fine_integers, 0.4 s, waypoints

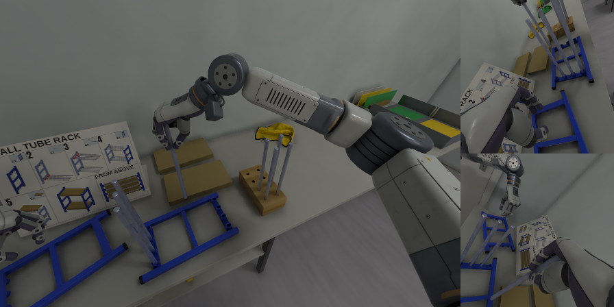R 501 145 340, 5 22 -97, 0 98 22, 3, tips 15 37 124, 24 54 125, 6 57 126, -10 43 56, -22 42 51. L 309 455 205, 0 0 -100, -83 56 0, 30, tips 16 -24 124, 24 -70 126, 6 -70 125, -10 -40 66, -21 -39 60. Base. Camera 134 0 631, 75 0 -66, 0 -100 0
50093,14546,34001,91,30721,3387,308,1502,3737,12429,2353,5360,12500,594,5728,12583,-960,4266,5625,-2181,4155,5138,30880,45520,20533,14770,-27704,-41,3027,1555,-2437,12413,2362,-6962,12562,621,-6966,12496,-999,-4015,6589,-2141,-3931,5966,0,0,0

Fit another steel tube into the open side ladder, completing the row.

44560,26142,32761,-1947,30811,3530,0,1402,4537,12129,2281,5112,12403,579,5135,12295,-1060,4266,5625,-2149,4157,5132,30873,45500,20542,14772,-27707,-28,3031,1552,-2446,12414,2358,-6958,12563,620,-7019,12488,-1002,-4016,6590,-2118,-3932,5979,-7,-2,1
